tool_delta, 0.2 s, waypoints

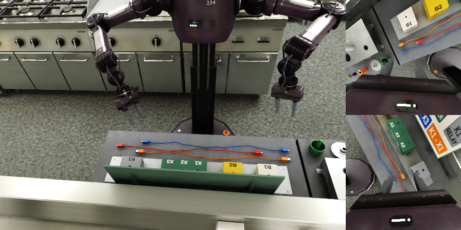R -233 864 783, 31 84 -44, -49 -25 -83, 56. L 410 813 734, 9 96 -25, -79 22 57, 53. Base. Camera 1074, -6 73 68, 100 8 0

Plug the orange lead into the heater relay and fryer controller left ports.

R504498521504485493498 L508503529501491516498 B500500500
